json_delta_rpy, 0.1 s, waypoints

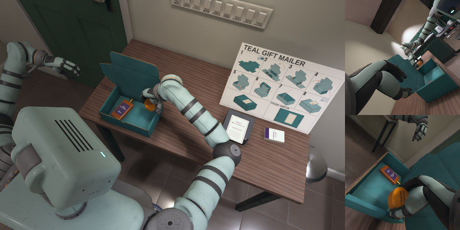R 513 30 917, -1 -1 -100, 25 97 -1, 51, tips 12 7 105, 18 70 105, 3 70 105. L 480 353 991, 15 -56 -82, -21 79 -58, 26, tips 12 -20 104, 18 -58 105, 3 -58 105. Base. Camera 91 -223 1686, 46 17 -87, 38 -93 2

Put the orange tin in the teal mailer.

{"right": {"position": {"x": 8.0, "y": 30.4, "z": -3.7}, "rotation": {"roll": 0.4, "pitch": -0.4, "yaw": -0.1}, "grip": 0.45, "thumb": {"thumb_x": 1.7, "thumb_y": 20.1, "thumb_z": -2.1}, "index": {"index_x": -0.5, "index_y": -12.4, "index_z": -1.1}, "middle": {"middle_x": 0.3, "middle_y": -8.4, "middle_z": -1.2}}, "left": {"position": {"x": 0.0, "y": -0.3, "z": 0.1}, "rotation": {"roll": 0.4, "pitch": 0.1, "yaw": -0.1}, "grip": 0.31, "thumb": {"thumb_x": 0.8, "thumb_y": -0.2, "thumb_z": -0.2}, "index": {"index_x": 0.0, "index_y": -0.2, "index_z": 0.0}, "middle": {"middle_x": 1.0, "middle_y": 1.3, "middle_z": -0.7}}, "base": {"forward": -0.1, "left": 0.1, "turn_left": 0.0}}
